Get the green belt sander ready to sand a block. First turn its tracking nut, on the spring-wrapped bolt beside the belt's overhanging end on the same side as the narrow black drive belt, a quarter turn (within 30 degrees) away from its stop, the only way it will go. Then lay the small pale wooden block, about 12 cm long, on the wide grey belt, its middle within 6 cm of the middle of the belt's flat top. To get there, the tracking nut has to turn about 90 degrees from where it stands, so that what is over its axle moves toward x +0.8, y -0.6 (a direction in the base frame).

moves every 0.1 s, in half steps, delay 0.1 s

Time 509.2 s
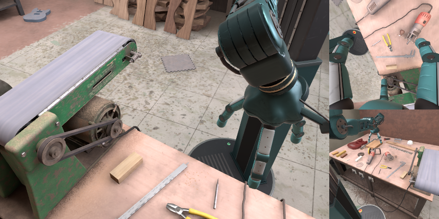C542 R543599328500600500402500480148t500416653i573542653m427542653e547540387

hold
R486514508501500504500
R465534517504498512500
R443554528506498518500
R429560536507496522500
R426566544509496526500
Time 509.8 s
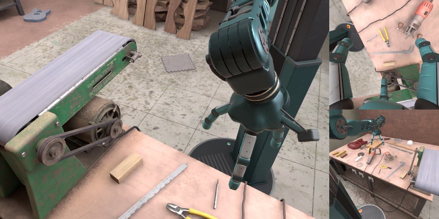C542 R534607333491600503403491479148t500416653i573542653m427542653e546543388

R425564547511494524500
R427564553512494526500
R428560557514492525500
R428558560515490523500
R429554562515490523500
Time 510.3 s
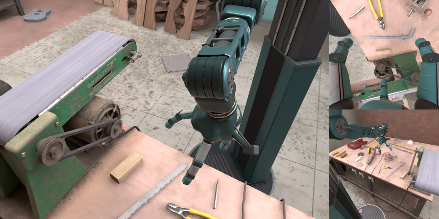C542 R513623347468594512408473471148t500416653i573542653m427542653e543555394

R434554568518490524500
R435552573520488523500
R438548577523486523500
R443548581524486522500
R449546584526486521500
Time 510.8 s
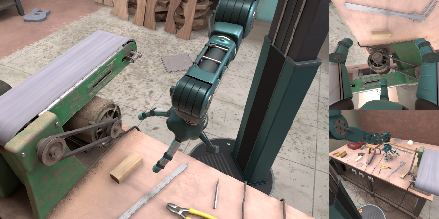C542 R495637366448582524419462455148t500416653i573542653m427542653e541566401

R453544586527484519500
R458542590529482518500
R466540591531482517500
R475536592532482516500
R481532590532482516500
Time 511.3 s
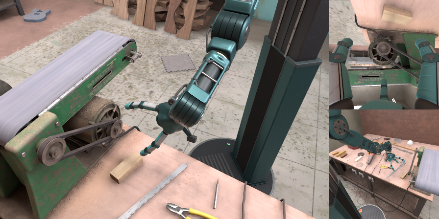C542 R484648390431565533434464434148t500416653i573542653m427542653e543580411

R488528590533484513500
R494524588534484512500
R497520588533484510500
R500518586534484509500
R503512583534484509500
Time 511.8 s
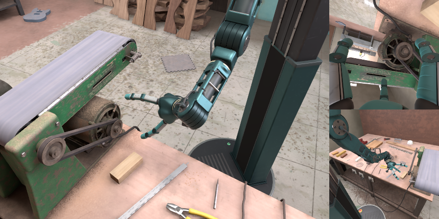C542 R481654414420546538449481416148t500416653i573542653m427542653e549593425

R502506579535484506500
R503500576535484506500
R503496573536486505500
R505492572538488504500
R505488569537488502500
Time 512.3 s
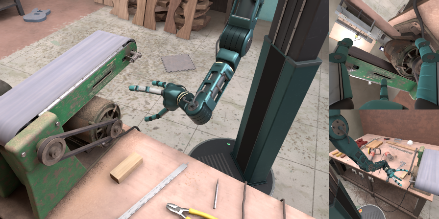C542 R481654434412529538462508408148t500416653i573542653m427542653e556602439

R505484566537490502500
R506480564538492501500
R505476559539496498500
R505474556538498496500
R507474552538500496500
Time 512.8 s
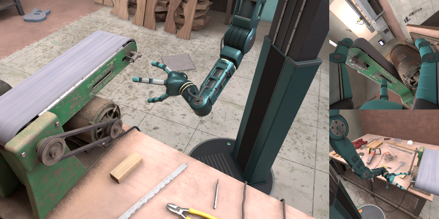C542 R482649451410517540470540414148t500416653i573542653m427542653e563606452

R509474551540500497500
R511472547539502498500
R514472545536504498500
R514474537532504496500
R513476530528504497500
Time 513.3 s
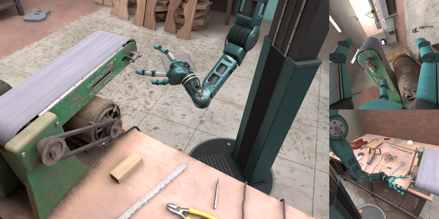C542 R485641464411506545471568433148t500416653i573542653m427542653e568608460

R511482524523504497500
R510486520519504498500
R507490512512502499500
hold
hold
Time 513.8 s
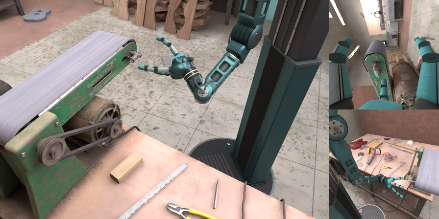C542 R488637469412500547471579446148t500416653i573542653m427542653e572609464

R499500498501502502500
R489500496500508500500
R480500493499514498500
R471498495499518498500
R469498499499518498500
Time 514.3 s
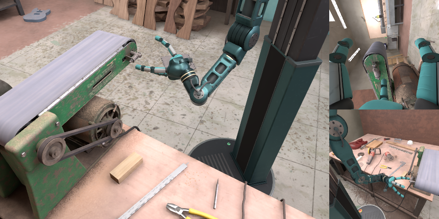C542 R485637468415501553468579448148t500416653i573542653m427542653e568608461

R471498505499512498500
R479496509
R489492508
R494490505
R498490501
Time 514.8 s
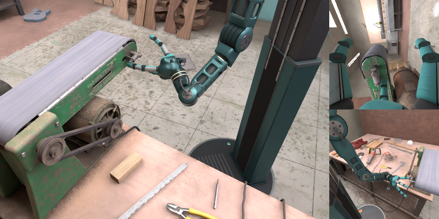C542 R479636470419502559465579450148t500416653i573542653m427542653e561607456

R500490500
R501488502
R502482503
R504476505
R502470503
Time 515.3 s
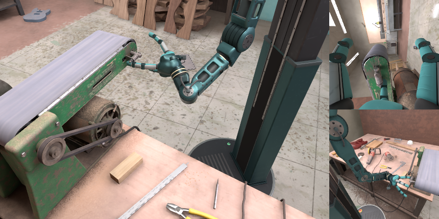C542 R479634470419503559467581451148t500416653i573542653m426543652e563607458

R501464502m502499501
R503462500m503498502
R502464499
Rm504497502
Rm505497502
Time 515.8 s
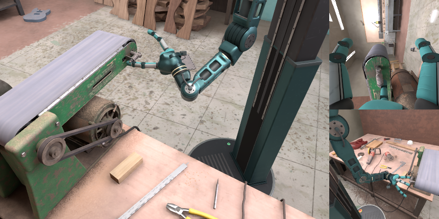C542 R479632471419504559472585456148t500416653i573542653m424544652e567608461

Rm506497502
R502470499482502516500
R504466499475504504500m506496502
R506462498470504490500m507496503
R506460498468504484500
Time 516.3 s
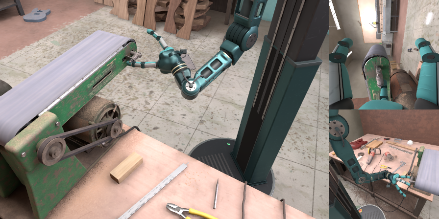C542 R480632470421511560478586454148t500416653i573542653m425544651e568608462

R504458499467504483500m508496503
R501460502465504481500
R498460504465504481500m509495504
R495460506467506483500
R493460508467508483500m510494504
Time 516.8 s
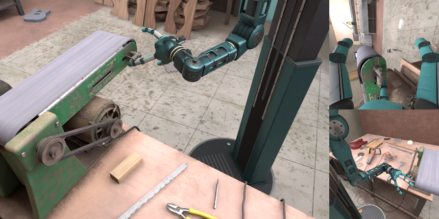C542 R481630470431544557506582443148t500416653i573542653m424544651e574609466

R490462510467508483500
R487464513465508481500m511493505
R485464514467510480500m512493505
R484466515468510481500
R481468517470512480500m513492505
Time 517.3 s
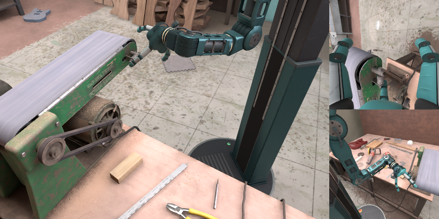C542 R481627470451572549531567432148t500416653i573542653m424544651e571608464

R479470519470512480500m514492505
R477472520471514479500
R474474522470514477500m515491505
R473476523472514476500
R471478525473514478500m516491506
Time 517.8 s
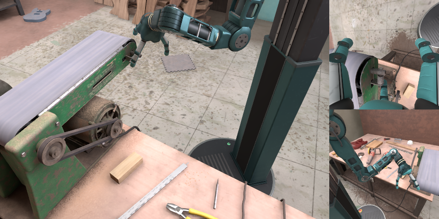C542 R480626470478591535549542424148t500416653i573542653m424544651e559607460

R471482525475516477500
R471484527475516477500m517490506
R468486527476516475500
R468488527477516477500m518490506
R471488527486518488500
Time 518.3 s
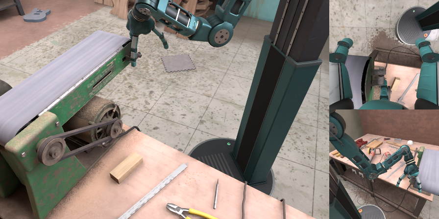C542 R478625471507598520559512420148t500416653i573542653m425543652e543602459

R475490527493518500500m518490506
hold
Rm519489506
hold
hold
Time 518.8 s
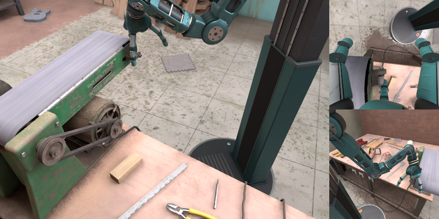C542 R478625471513598516560505420148t500416653i573542653m425543652e538600460

Rm520489506
R480494520
R490496513m520488506
R500496503
R508498497m519489505
R517504492500512503500
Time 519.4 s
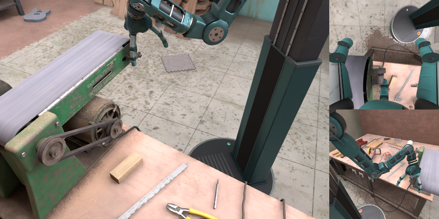C542 R479625470512598515558506419148t500416653i573542653m428542653e539600459

R528516491504506495500
R540532487509500486500m512493503
R554546482514492479500m495503499
R560554480517486477500t500502500i499499500m489507496
R564558481519484475500t500505501i494497502m494504498
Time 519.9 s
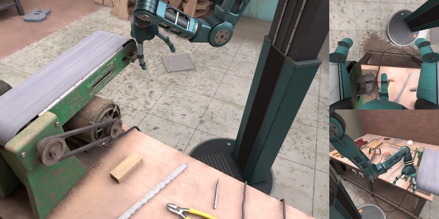C542 R487631467519596521558506419140t500416653i573542653m443533657e544602457

R562556483522482476500t500504500i498499500m494503497
R555552480521478479500t500503500i499499500
R541550471519474485500t500511502i488493503m510494502
R516550455514470492500t500503499i499499499m500500499
R494546436507466500500t500503499i499499499m501499499
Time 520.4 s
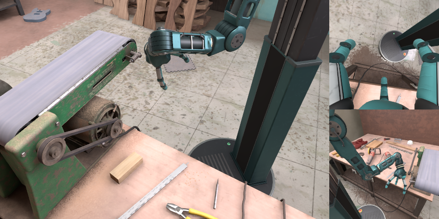C542 R502645462531585544574508433137t500423653i568539654m435537654e555606456

R475538418499464506500t500500499i502501498m498501498
R464532407492466509500t500502500i498499499m501499499
R463526402486470511500t500503500m503498500
R466520400484474512500t500504500i494497500m503498500
R472516398481476512500i497498500m503498500
